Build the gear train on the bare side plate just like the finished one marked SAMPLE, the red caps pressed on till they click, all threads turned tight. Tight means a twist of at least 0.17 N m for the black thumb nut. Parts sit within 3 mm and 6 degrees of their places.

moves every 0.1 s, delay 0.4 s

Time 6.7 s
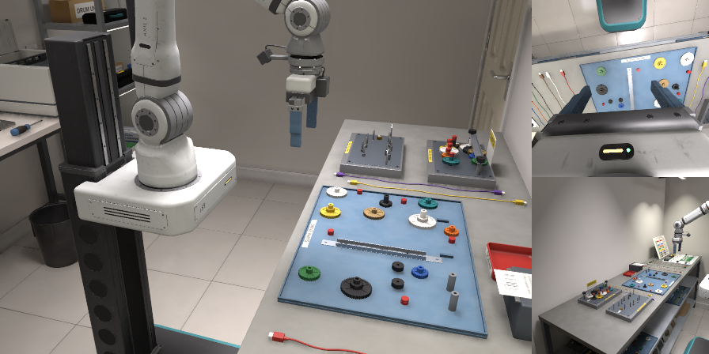C525 R523584482501600500533500594110e447486520

hold
B496500505
B487500518
B475499537
B465499554
R499499502 B459499567
B457499579
B459498584
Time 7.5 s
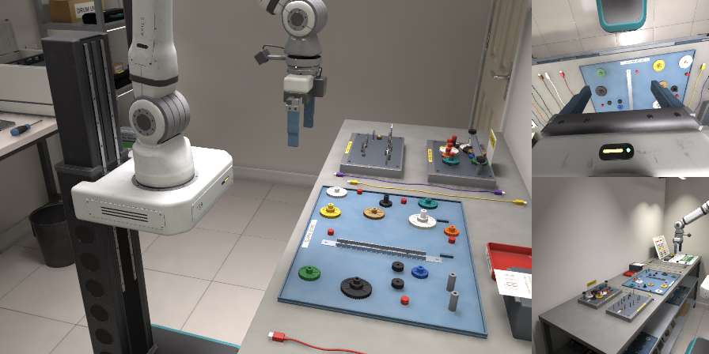C525 R519584486500600500530500595110e442486521

B465498579
B476498568
B488496546
R502501499 B497494523
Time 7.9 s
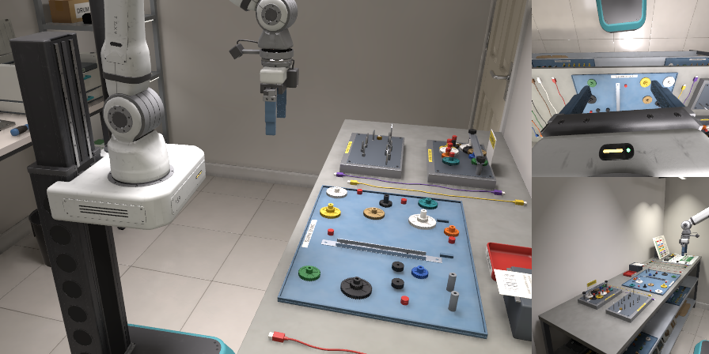C525 R505584504501600500517500599110e425486528

R501501496 B501493522
B502493532
B503493544
B504494557
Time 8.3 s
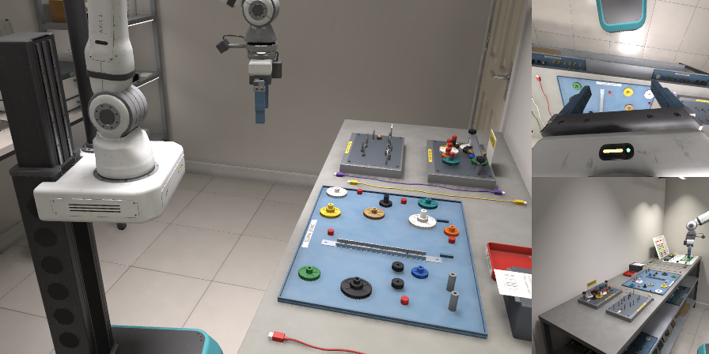C525 R502584518501600500506500600110e419486533

R501500501 B506494572
B507494585
B508494600
B509495610
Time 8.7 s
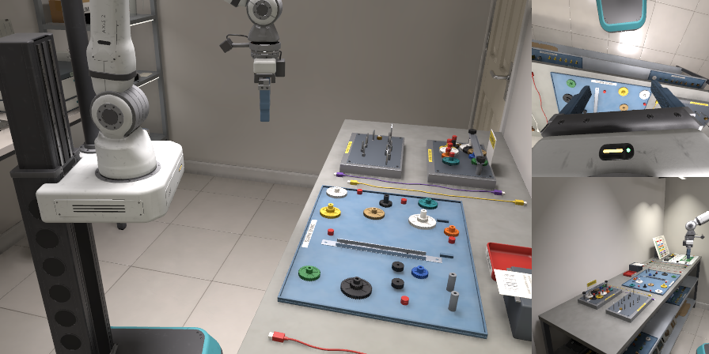C525 R504584524501600500499500600110e420486534

R500500501500499500500 B509496620
R500500501 B510497627
B510499629
B510500628
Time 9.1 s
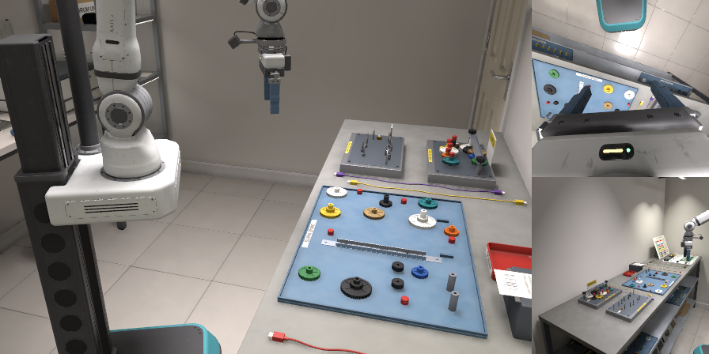C525 R508584541501600500483500599110e423486537

B508499626
B510502619
B512505606
B508501593
